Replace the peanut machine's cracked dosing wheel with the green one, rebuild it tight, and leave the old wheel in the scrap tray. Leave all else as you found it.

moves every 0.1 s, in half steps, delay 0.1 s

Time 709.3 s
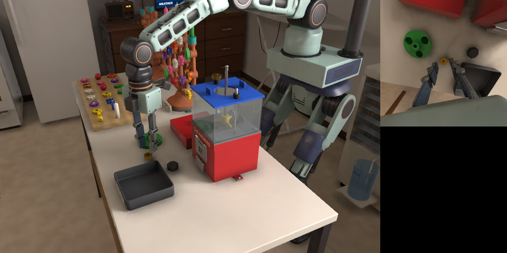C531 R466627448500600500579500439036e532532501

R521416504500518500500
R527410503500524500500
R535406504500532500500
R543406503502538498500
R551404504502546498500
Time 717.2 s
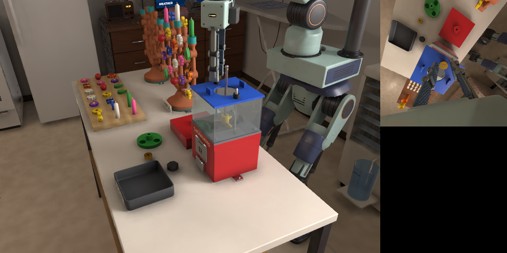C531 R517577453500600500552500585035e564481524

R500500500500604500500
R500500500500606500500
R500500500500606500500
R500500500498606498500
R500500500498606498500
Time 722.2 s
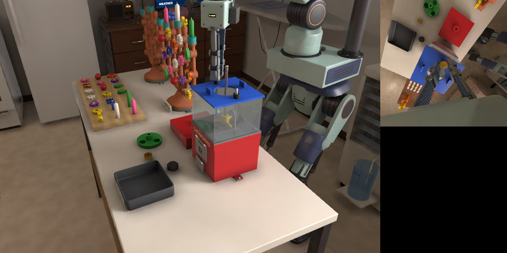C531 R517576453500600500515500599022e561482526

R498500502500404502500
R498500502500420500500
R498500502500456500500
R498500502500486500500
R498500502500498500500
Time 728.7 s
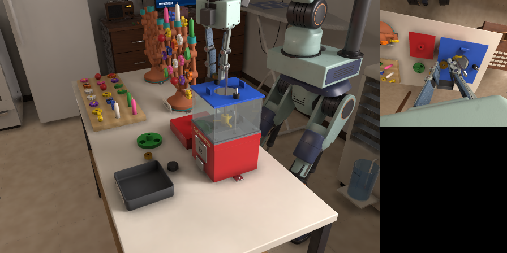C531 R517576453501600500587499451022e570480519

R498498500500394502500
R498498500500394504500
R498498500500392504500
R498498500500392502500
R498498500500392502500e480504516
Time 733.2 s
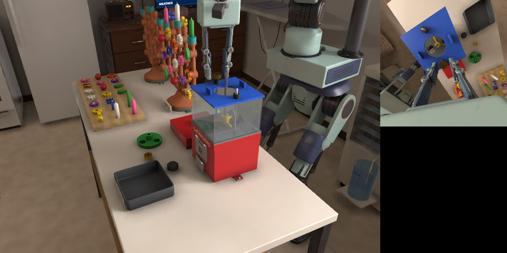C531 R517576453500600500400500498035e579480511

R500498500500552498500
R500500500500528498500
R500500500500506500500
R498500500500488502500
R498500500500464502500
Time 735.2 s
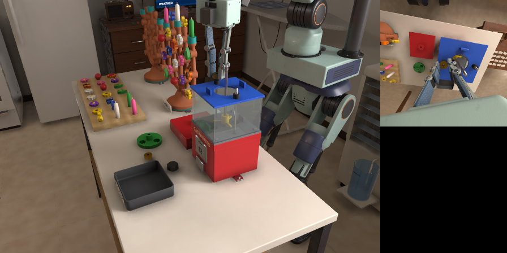C531 R517576453500600500587500450022e570480519

R498500500500392502500
R498500500500394502500
R498500500500392502500e482502516
R498500500500394502500
R498500500500394502500
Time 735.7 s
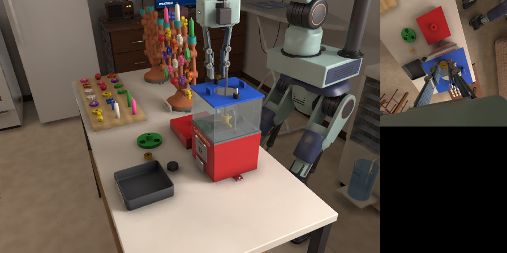C531 R517576453501600500587499549022e565481522

R498500500500394502500
R498500500500392502500
R498500500500392502500
R498500502498392502500
R498500502498394502500
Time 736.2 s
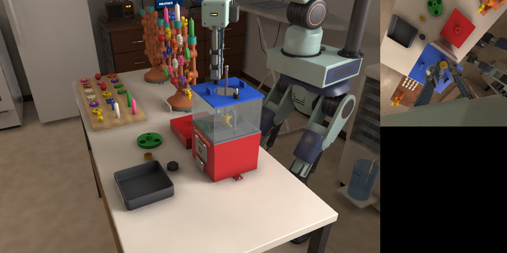C531 R517576453501600500504500600023e561482526

R498500502500406502500
R498500502500420502500
R498500502500454502500
hold
hold
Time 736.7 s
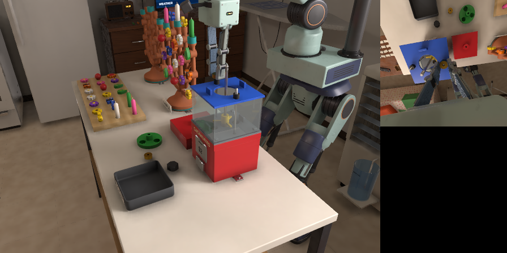C531 R517576453500600500449500586022e558483528

R498500502500506500512
R498500502500514500500
R500500502500536500500
R502502500500560500500
R502500498500582500500
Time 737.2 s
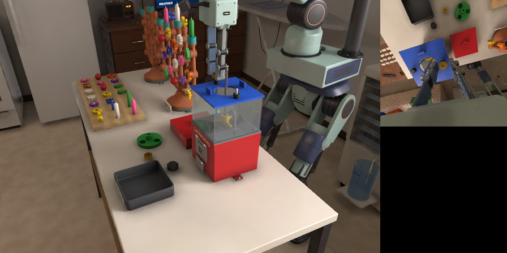C531 R517576453500600500474500597035e560482527

R502500498500596500500
R502500500500602500500
R500500500500606498500
R500500500498608498500
R500500500498606500500
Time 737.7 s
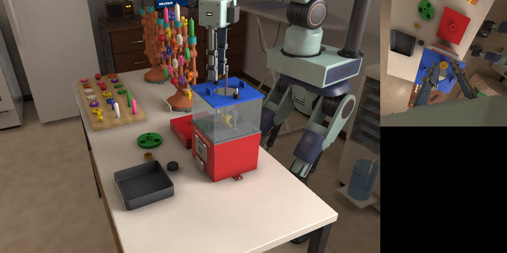C531 R517576453500600500565500576035e565481523

R500500500500606500500
R500500500500606498500
R500500500500604498500
R500498500500606500500
R500500500500608500500
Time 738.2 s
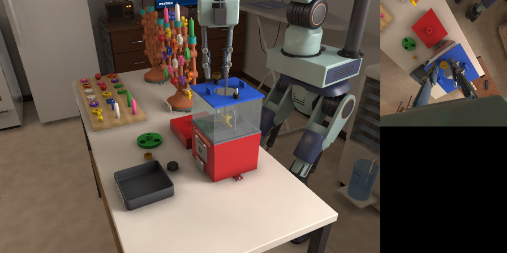C531 R517576453500600500599500486035e569480520

R500500500498606498500
R500500500498606498500
R500500500500608500500
R500500500500606500500
R500500500500606498500
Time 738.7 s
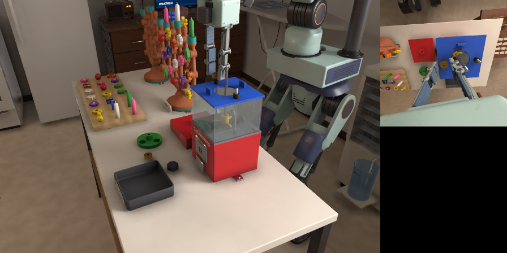C531 R517576453500600500541500409035e573479517

R500500500500606498500
R500500498500606500500
R500500500498606500500
R500500500498606500500
R500500500500608498500
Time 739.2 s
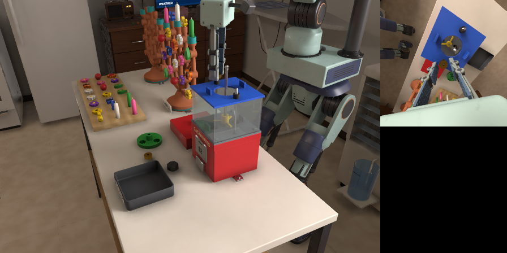C531 R517575453500600500445500417035e576479514

R502502500500606498500
R500500500500606500500
R500498500500602500500
R500500500498592500500
R500500500498580500477
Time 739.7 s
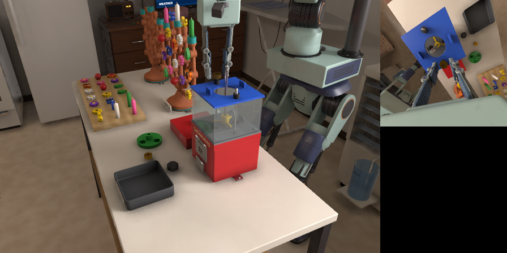C531 R517576453500600500400500499035e579480511

R500500500500554498500
R500502500500528498500
R498500500500506500500
R498500500500488502500
R500500500500462502500
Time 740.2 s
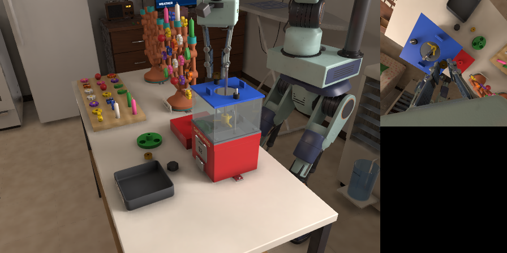C531 R517576453500600500402500521023e580480510

R498500500500438502500
R498500500500416502500
R498498500500400502500
R498498500500392502500
R498498500500392502500
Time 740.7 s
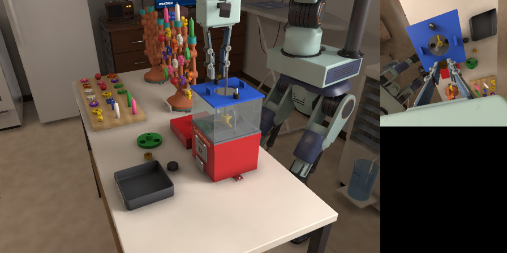C531 R517576453501600500418500443022e577480513

R498498500500392502500
R498498500500390504500
R498498500500390502500
R498498500500392502500
R498498500500390502500
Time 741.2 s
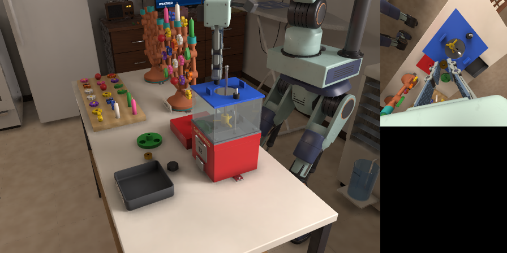C531 R517576453500600500507500400022e574479516

R498496500500390502500
R498496500500392502500
R498496500500392502500
R498496500500392502500
R498496500500390502500
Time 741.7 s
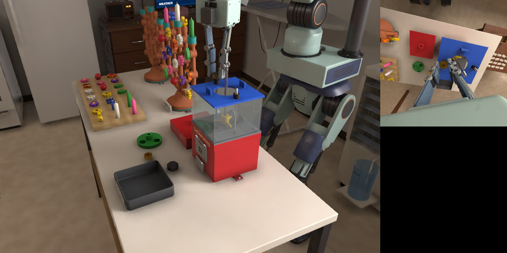C531 R517576453501600500589499454022e570480519

R498496500500390502500
R498496500500392504500e484502518
R498496500500392504500
R498496500500388502500
R498496500500390502500
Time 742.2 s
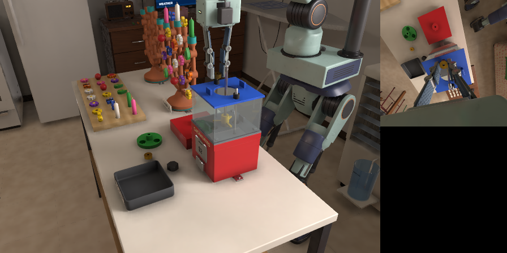C531 R517575453500600500584499554022e565481523

R498496500500390502500
R498494500500390502500
R500496502500392502500
R500500502500404502500
R500500502500418500500
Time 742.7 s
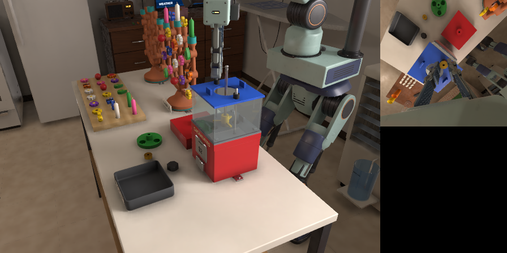C531 R517575453499600500501500600022e562481526

R500500500500452500500
R500500500502484500500
hold
hold
R500494502
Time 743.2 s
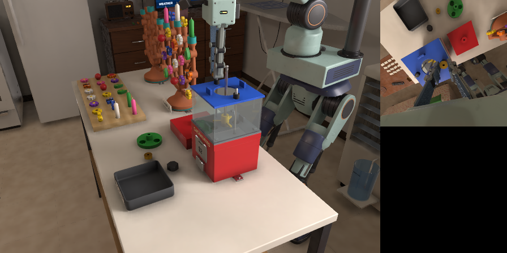C531 R517575453500600500479500598022e560482527

R500486502
R500480500
R498480500500502500500
R490486501500510500500
R478494503500522500500
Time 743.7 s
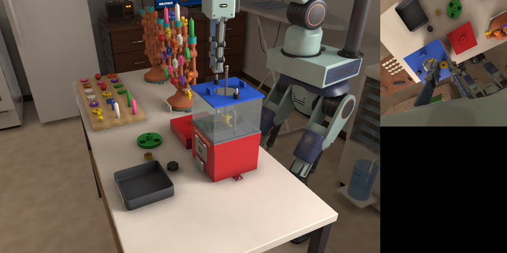C531 R516570453500600500483500599022e561481527

R460502505500538498500
R447510508498552500500
R435520510498566500500
R429530512500572500500
R425544511500572500500
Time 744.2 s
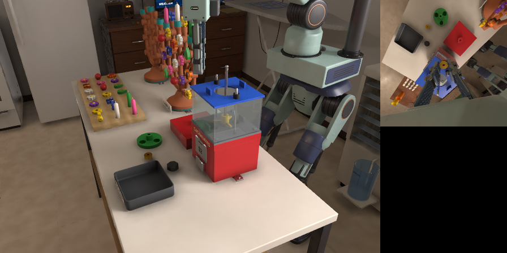C531 R501574456500600500534500594022e555487523

R429560510500570500500
R437576509498564502500
R445588508498556502500
R451596508500548502500
R458602505500540502500
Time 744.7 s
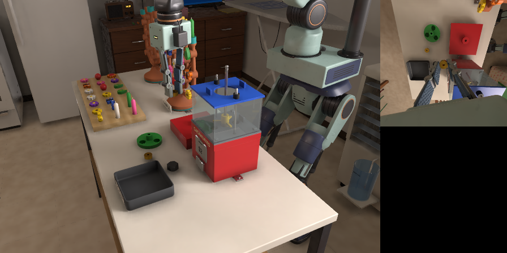C531 R485596458501600500580499560022e544498517

R466606504498534502500
R472602503498526502500
R480600502500520500500
R486594500500512500500
R494586501
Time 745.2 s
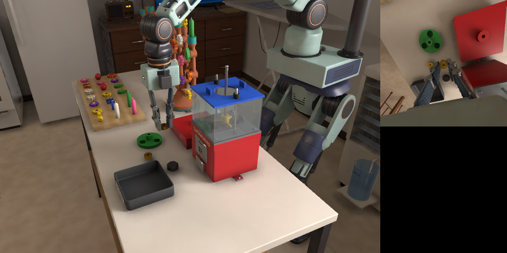C531 R478624459501600500592499540022e535513511

R498572500498502502500
R500554500
R500538500
R500524500
R500512500
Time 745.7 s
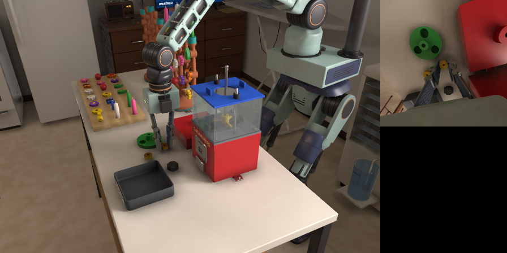C531 R478638459500600500592500539022e532520509

R500504500
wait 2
R500502500
R500500500500500500513
R500498500
hold
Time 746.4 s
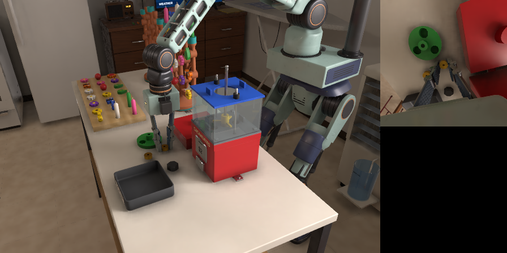C531 R478638459500600500592500539033e532520509

hold
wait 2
R500498500
R500490500
R500480502
R500462502
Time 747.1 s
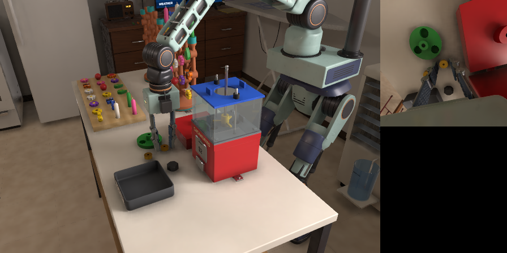C531 R478636459499600500592501539036e533518510

R500446500
R502424500
R502406500
R506392497500504498500
R509390495502508498494
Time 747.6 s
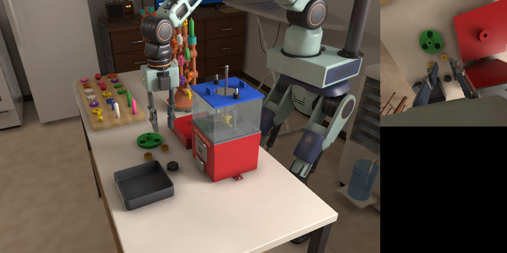C531 R478614459500600499593501538036e538507513

R517392490502514500500
R523392487500518500500
R528396485500524498500
R534396480500530498500
R543404475500536498500
